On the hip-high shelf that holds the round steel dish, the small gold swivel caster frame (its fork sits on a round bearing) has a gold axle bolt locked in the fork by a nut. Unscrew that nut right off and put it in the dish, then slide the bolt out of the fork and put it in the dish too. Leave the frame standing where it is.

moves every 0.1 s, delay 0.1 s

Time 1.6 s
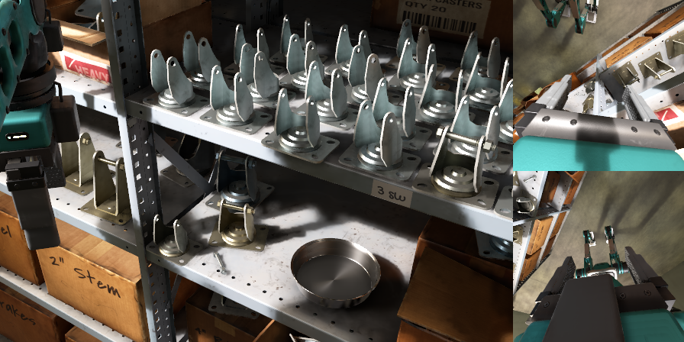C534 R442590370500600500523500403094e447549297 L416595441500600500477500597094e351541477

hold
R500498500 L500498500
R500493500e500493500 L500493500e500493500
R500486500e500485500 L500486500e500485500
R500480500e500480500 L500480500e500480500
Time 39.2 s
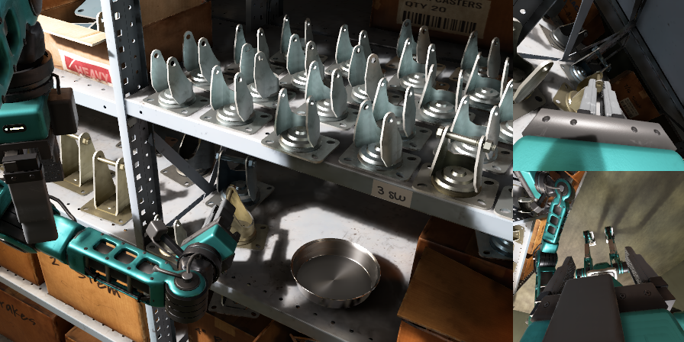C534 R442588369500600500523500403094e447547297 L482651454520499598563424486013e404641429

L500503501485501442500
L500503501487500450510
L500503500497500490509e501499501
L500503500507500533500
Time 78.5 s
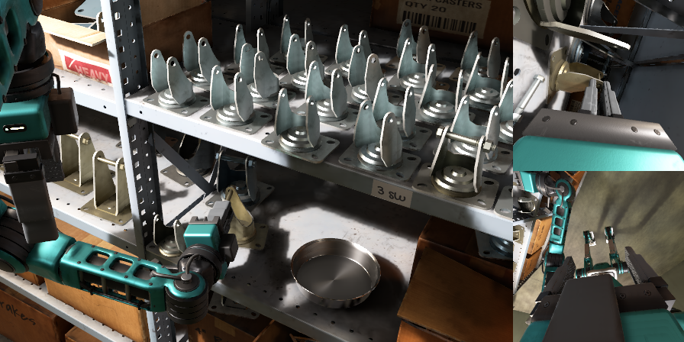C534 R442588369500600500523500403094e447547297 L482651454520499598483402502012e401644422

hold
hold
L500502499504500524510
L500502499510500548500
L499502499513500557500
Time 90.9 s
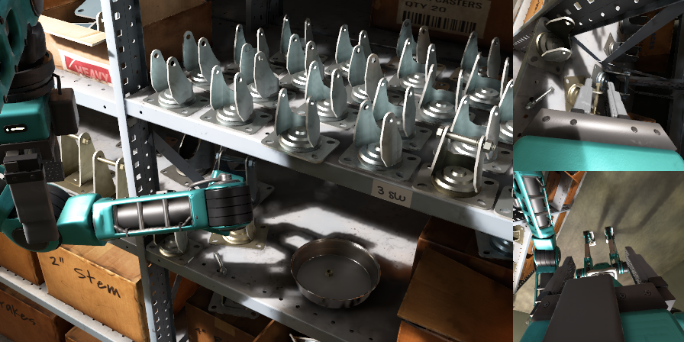C534 R442588369500600500523500403094e447547297 L476648454481556580525424559025e415630419

hold
hold
hold
L500501502500500500497
L499504506
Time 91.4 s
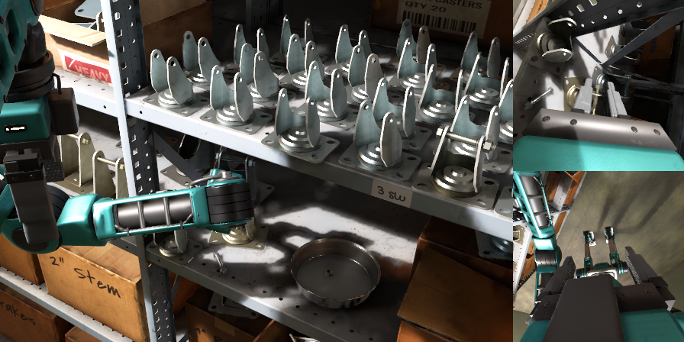C534 R442588369500600500523500403094e447547297 L476648455480557580523424560025e415630418

L498507510
L498509512
L498508511500499500500
L498505507
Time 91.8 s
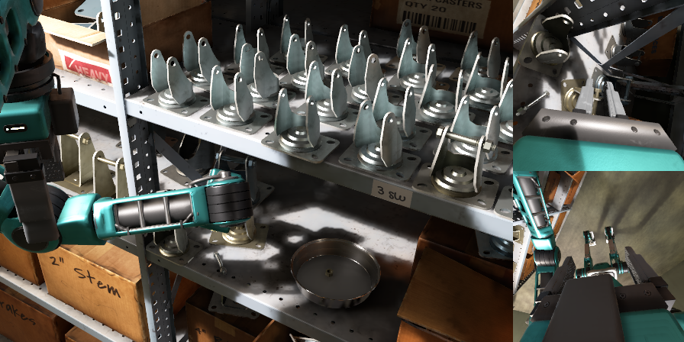C534 R442588369500600500523500403094e447547297 L475650459480557580523424560022e414631420

L499502503
L500501501
hold
hold
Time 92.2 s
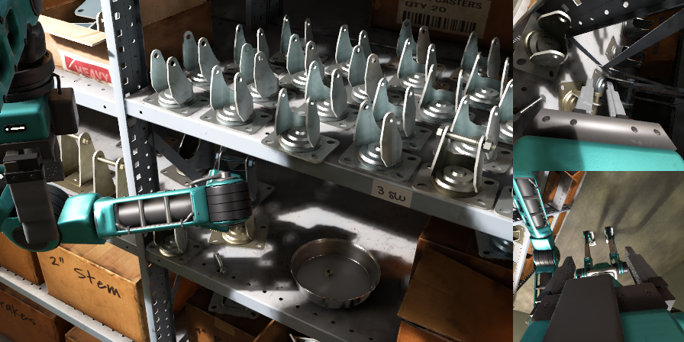C534 R442588369500600500523500403094e447547297 L475652461479557580522424560022e414632421

L500500500500500500478
hold
hold
hold
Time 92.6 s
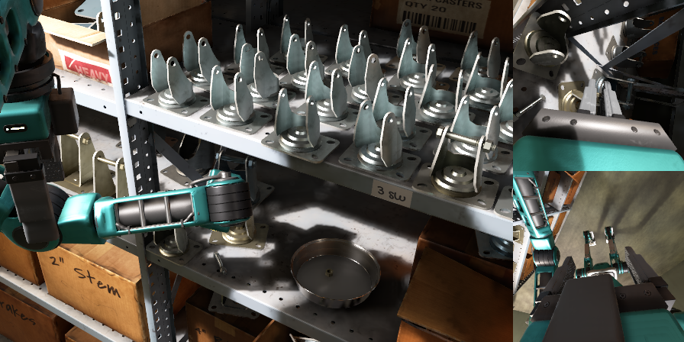C534 R442588369500600500523500403094e447547297 L475652461479557580522424560013e414632421

hold
hold
L498499500e498503495
L496499501e496505493
L491499503e492509494
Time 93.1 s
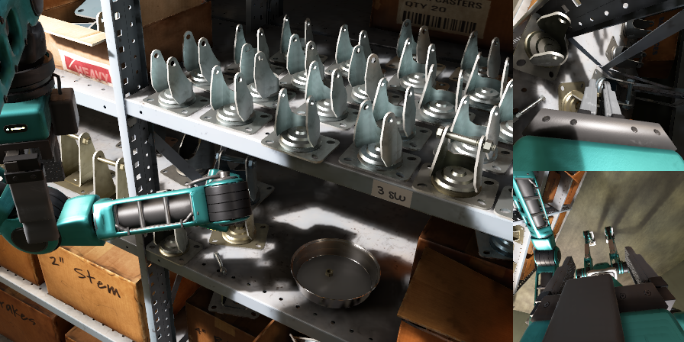C534 R442588369500600500523500403094e447547297 L474652461479557579522424561013e413632420

L487499506e489512495
L484500506e487514494
L483500506e486514493
L482500507e486513492
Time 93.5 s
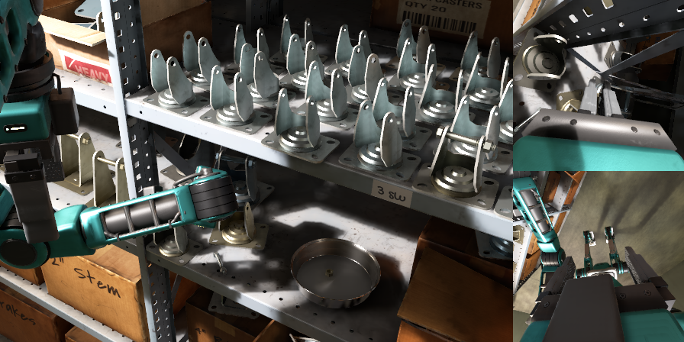C534 R442588369500600500523500403094e447547297 L468652463479557579522424561013e409637418

L483500507e487511492
L487500505e490508493
L491500503e494505494
hold
